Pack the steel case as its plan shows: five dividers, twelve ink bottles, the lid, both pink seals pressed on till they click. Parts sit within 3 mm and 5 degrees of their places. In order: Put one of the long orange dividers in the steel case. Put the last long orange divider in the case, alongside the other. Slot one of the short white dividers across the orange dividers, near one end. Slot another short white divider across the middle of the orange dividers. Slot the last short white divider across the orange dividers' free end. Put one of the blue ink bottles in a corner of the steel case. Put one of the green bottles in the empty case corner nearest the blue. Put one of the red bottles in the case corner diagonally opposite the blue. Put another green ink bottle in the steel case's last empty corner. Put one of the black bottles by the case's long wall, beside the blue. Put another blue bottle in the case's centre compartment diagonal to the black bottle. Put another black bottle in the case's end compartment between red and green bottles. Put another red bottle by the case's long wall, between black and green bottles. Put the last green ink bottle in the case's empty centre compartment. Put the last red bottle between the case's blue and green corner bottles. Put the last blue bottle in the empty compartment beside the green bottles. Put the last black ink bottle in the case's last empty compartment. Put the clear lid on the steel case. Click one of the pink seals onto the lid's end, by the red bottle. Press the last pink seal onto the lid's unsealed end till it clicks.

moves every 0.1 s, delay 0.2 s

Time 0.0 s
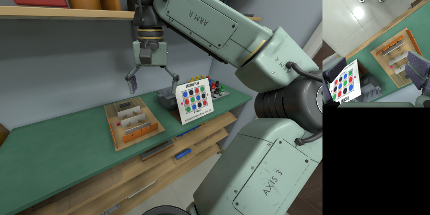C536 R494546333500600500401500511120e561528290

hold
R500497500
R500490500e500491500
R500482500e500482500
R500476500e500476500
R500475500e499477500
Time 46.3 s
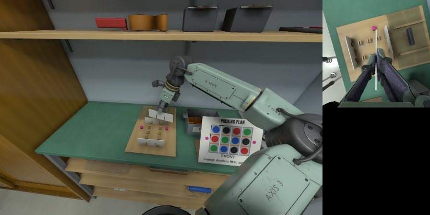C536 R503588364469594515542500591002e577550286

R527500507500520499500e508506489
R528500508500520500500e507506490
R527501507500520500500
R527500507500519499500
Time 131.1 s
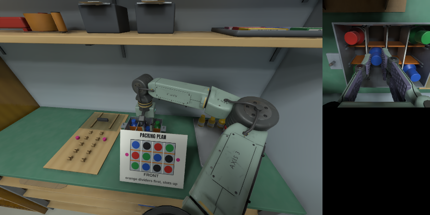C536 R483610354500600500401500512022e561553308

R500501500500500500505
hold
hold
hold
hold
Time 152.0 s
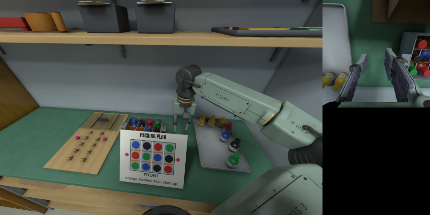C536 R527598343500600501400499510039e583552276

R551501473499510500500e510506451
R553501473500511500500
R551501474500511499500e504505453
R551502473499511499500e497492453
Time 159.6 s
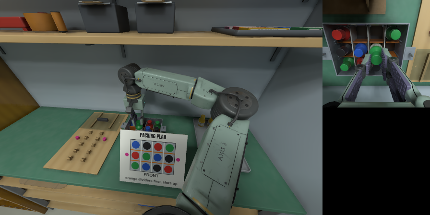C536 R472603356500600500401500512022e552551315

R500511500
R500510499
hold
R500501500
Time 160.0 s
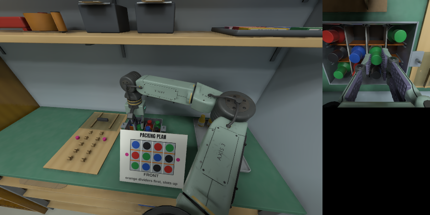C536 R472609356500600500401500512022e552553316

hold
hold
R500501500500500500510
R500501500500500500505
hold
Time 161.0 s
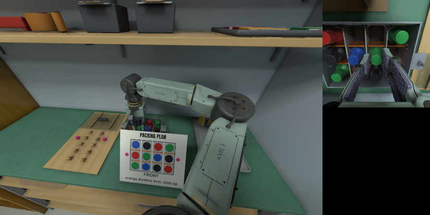C536 R472610355500600500401500512027e553554316

R503470500500501500500
R508476500500502500500
R520486501500505500500
R534495502500508500500
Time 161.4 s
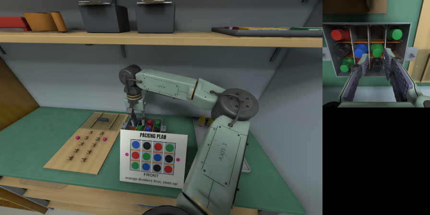C536 R473600356500600500401500513038e552550314

R547500502500511500500e529499475
R554501503500513500500
R557500503500514500500
R557500503499514499500
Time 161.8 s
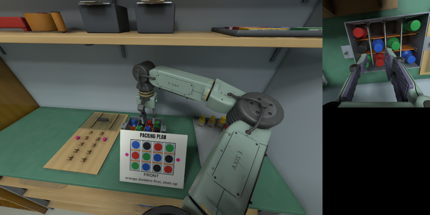C536 R488598356500600501403500525038e560549307

R559501504499514499500
R558501504500513500500
R558500503500514500500
R559500503500514499500
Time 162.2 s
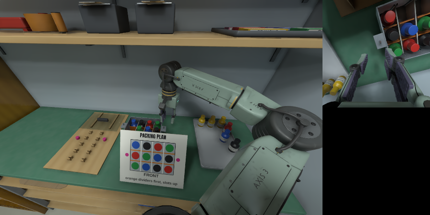C536 R512598358500600500410500544038e572551294

R556501503500513499500
R556501503500514499500e511501477
R557501503500514500500e509500479
R557500504500513500500
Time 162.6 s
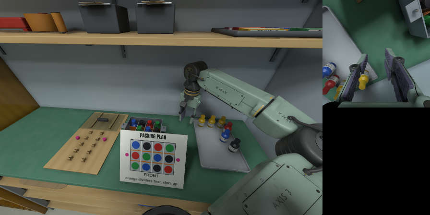C536 R540598359500600500423500564038e581553280

R558501504500514499500
R557501503500514499500
R558502503500514499500
R557502503500514499500
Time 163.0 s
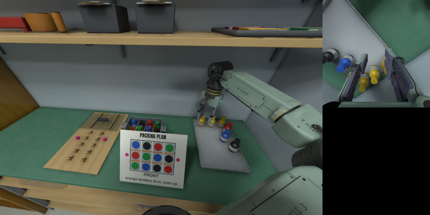C536 R562599360500600500435500576038e583554275

R556502504500513499500
R554503503500513500500
R546505503500511499500
R532505502500508499500
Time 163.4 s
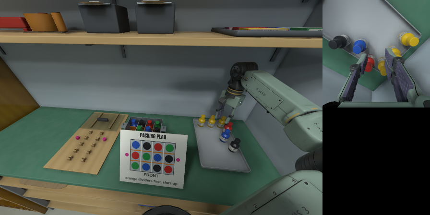C536 R589599362499600499454500589038e585556273

R515503502
hold
hold
R500500500
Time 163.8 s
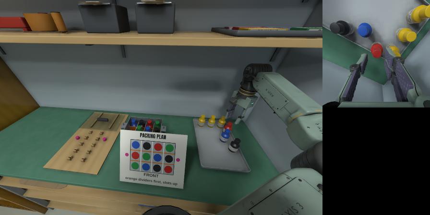C536 R598601362499600499461500592038e585557275

R500501500
R500508501
R500516502
R500518502
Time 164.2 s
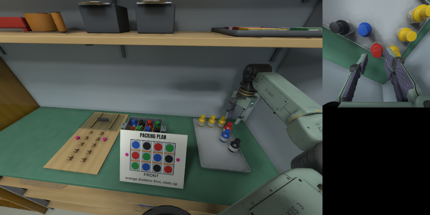C536 R598601362500600500460500592038e585557275

R499515501
R499512500
R500510500501500500500
hold
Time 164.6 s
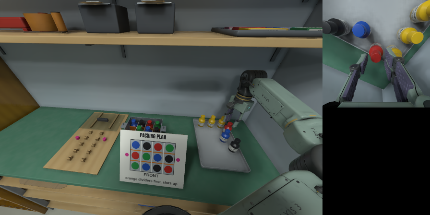C536 R597609363500600499460501592038e586561274

R500502500
hold
R500500500500500500480
hold
hold
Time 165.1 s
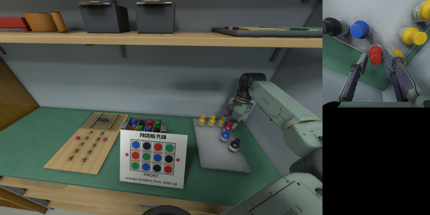C536 R597610363500600500460500592038e586561274

R500501500
hold
hold
hold
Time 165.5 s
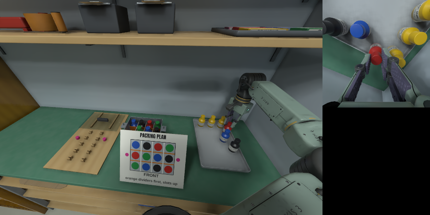C536 R597610363500600500460500592023e586561274

R500501500500500500494
hold
hold
hold
hold
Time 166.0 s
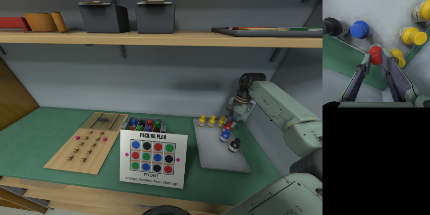C536 R597610363500600500460500592022e586561274

R500487500
R500472500
R498456500
R495450500500501500500
R492457501500502500500
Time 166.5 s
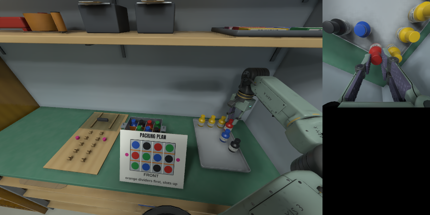C536 R597603363500600500460500592022e585559274

R487470501499502500500
R477484502499504500500
R466493503500506500500
R457500503500508500500
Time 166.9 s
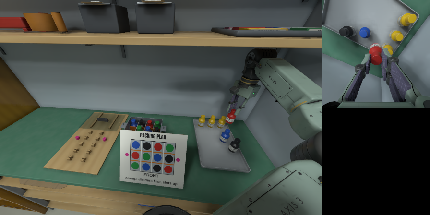C536 R593587363500600500463500593022e582551277

R449500503500509500500
R446500504500509500500
R444500503500510501500
R446500502500510501500
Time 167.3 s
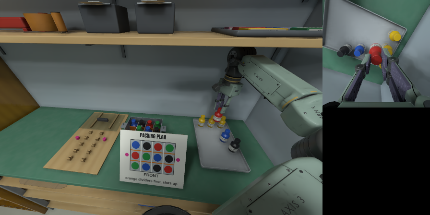C536 R571586365501600500476500597022e580547278

R444500502500510501500e490489510
R446500502500510501500
R446500501500510501500
R445499501500510500500e490502520
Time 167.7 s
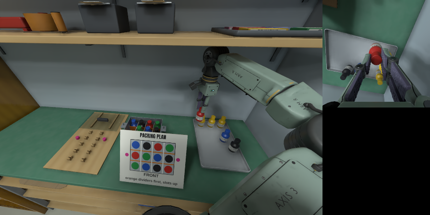C536 R551586365500600500489500599022e577544280

R445499500500509500500e489503522
R444500499500509501500e486498521
R445500497500510501500e485500523
R446500496500510500500e485505525
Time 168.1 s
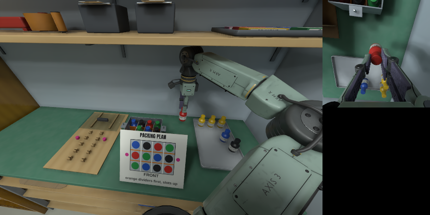C536 R524586365500600500504500600022e571542290

R445500496500510500500e481501525
R444499495500510500500e478495522
R446500493500510500500e478502525
R447500491500510501500e477504525
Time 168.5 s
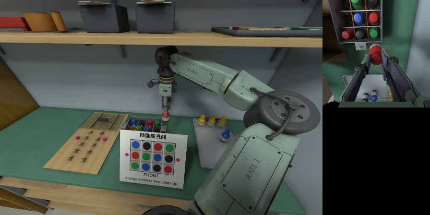C536 R504586364501600500517500599022e565543298

R447500491500510501500
R445500491500510501500e471499523
R448500491500509500500e471505525
R454501492500508500500e472503521
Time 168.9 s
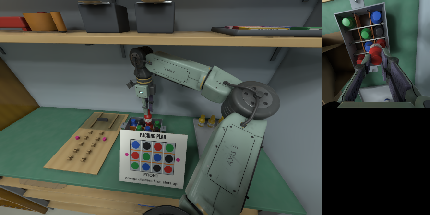C536 R478586360501600500533500594022e552542310

R463501494500507500500
R474500495500505501500
R483500497500503501500
R492501498
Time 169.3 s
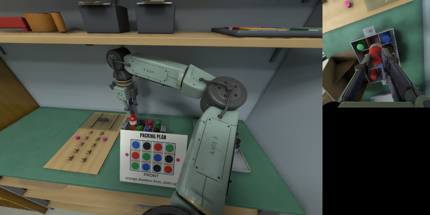C536 R462587357501600500542500591022e541542317

hold
R500500500
hold
hold
hold
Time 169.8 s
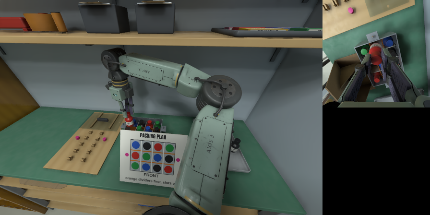C536 R460587357500600500543500590022e539542318

R500503500
R500508500
R500516500
R500521501
R500525501
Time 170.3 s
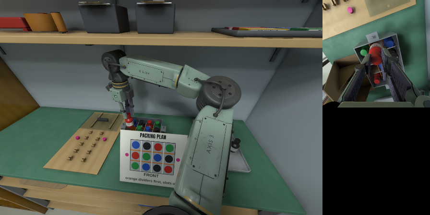C536 R460590357500600499543500590022e540543318

R500526500
R500527500
R500526500
R500520500
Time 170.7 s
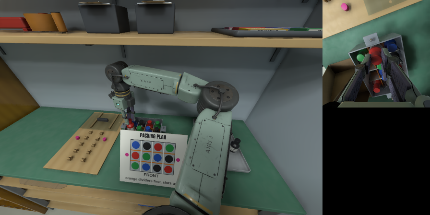C536 R460600357500600500543500590022e541547320

R500515499
R500511499
R500509500
hold
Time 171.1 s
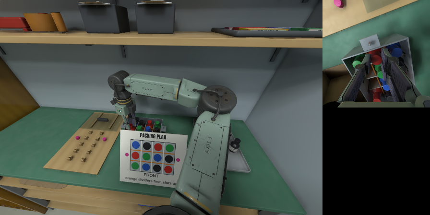C536 R460608357500600499543500590022e542551321

R500501500
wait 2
R500501500500500500510
R500501500500500500505
hold
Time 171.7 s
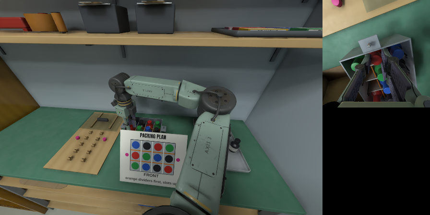C536 R460610357500600500543500590022e542552321

hold
hold
hold
hold
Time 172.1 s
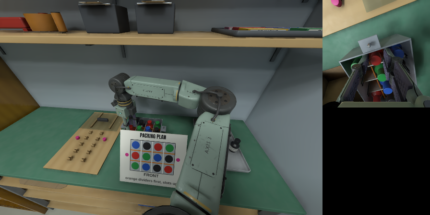C536 R460610357500600500543500590032e542552321

hold
hold
R500489500
R502479500500500500511
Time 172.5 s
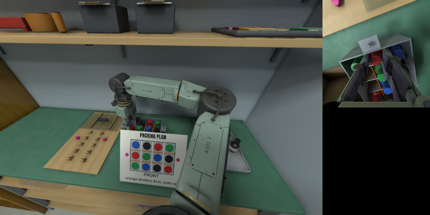C536 R460610357500600500543500590027e542552321

R508478500500501500500
R518484499500503500500
R533489498500506500500
R547490498500508500500
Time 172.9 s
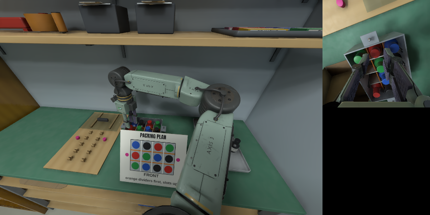C536 R462603357500600500544500590035e543549320

R554493497500508500500
R556495497500508500500
R555497496499509500500
R556498496499509499500
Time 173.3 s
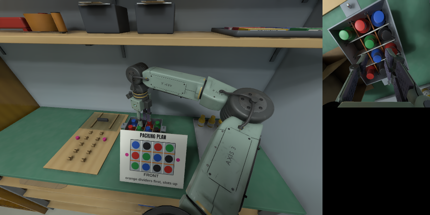C536 R485599356500600500555500583038e560547306

R557499497500509499500
R557499497500509499500
R557499497500509500500
R557499497500509500500
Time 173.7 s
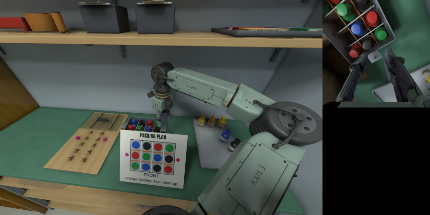C536 R508598354500600500566500575038e573549292

R555500497500508500500
R555500497499508499500
R557500497499509499500
R557501497500509499500
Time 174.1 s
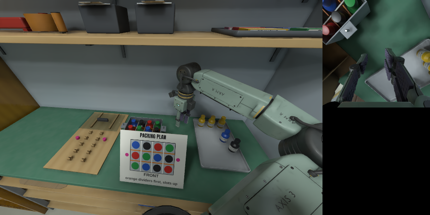C536 R529598353499600500573500568038e580551281

R556501497500509500500
R557501497500509500500
R556501497500509499500
R555502497500509499500
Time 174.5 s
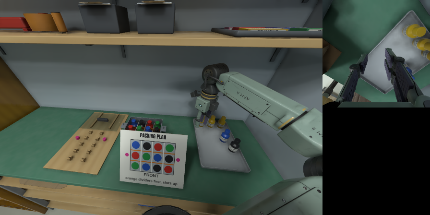C536 R553598351499600500582501557038e585554270

R556503497500509499500
R554504497500508499500
R543505497500507499500
R528505498500505499500
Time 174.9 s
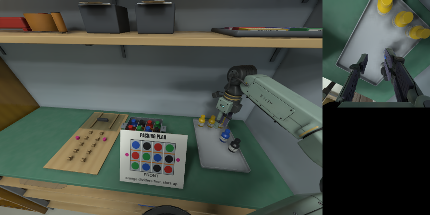C536 R577599350499600500589501546038e588556263

R515504499
hold
hold
hold
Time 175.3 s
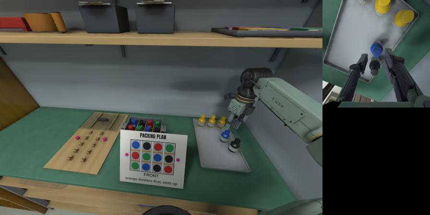C536 R588601349500600500591500541038e588557261

hold
R500509501
R500517501
R500519501
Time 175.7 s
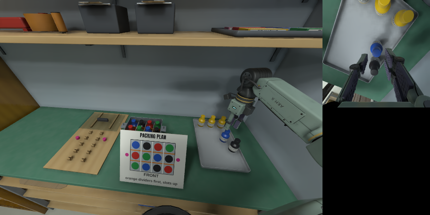C536 R588601349500600500591500541038e588557261

R500514500
R500511500
R500510500
R500506500
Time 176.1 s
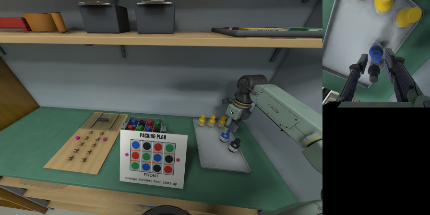C536 R588609349500600500591500541038e589561260

hold
hold
R500500500500500501480
R500501500
hold
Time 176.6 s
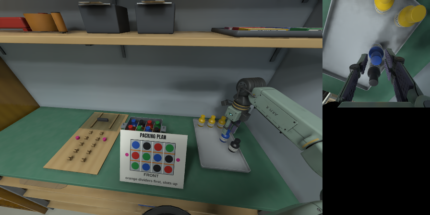C536 R588610349500600500591500541038e590562260

hold
hold
hold
hold
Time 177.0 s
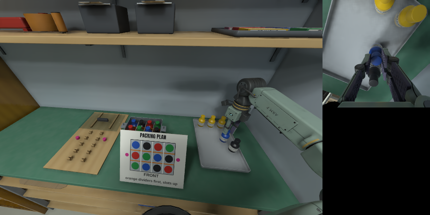C536 R588611349499600500591501541023e590562260

R500500500500500499494
hold
hold
hold
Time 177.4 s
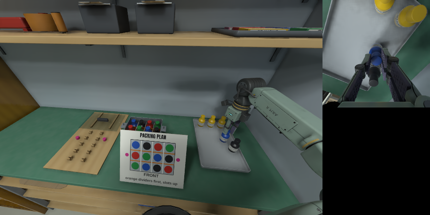C536 R588611349500600500591500541022e590562260

hold
R499486500
R497472499
R490461498
R482458496500501500500
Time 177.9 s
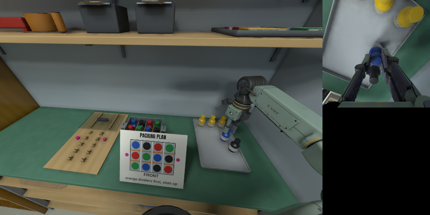C536 R587607349500600500591500541022e589561260

R469462495500502500500
R459470492500502501500
R452481491500502501500
R448488489500503501500
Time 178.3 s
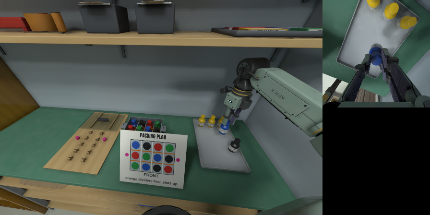C536 R578591348501600500592499539022e587552260

R445495489499503500500
R446499490499503501500
R445500492500503501500
R446500493500503501500
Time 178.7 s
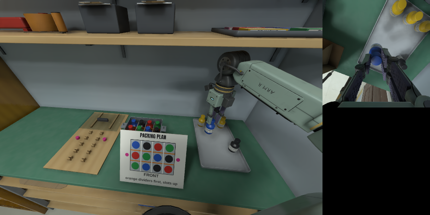C536 R556586343501600500593499536022e585546260

R446500495e492493519
R444500496500502501500e494504529
R445500498500503500500e491502532
R446500499500503500500e486496533
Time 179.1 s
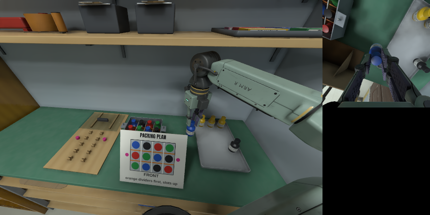C536 R532586340500600500595500532022e582542265

R444500501500503501500e484501539
R444500503500503501500e481500540
R445500504500503501500e477502543
R446500505500503500500e474503543
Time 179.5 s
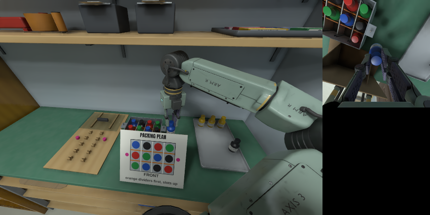C536 R509586340500600500596500528022e576542280

R447500505500503501500e470501541
R448500506e468505541
R455500505500502501500e470505534
R461501504500502500500e472500526
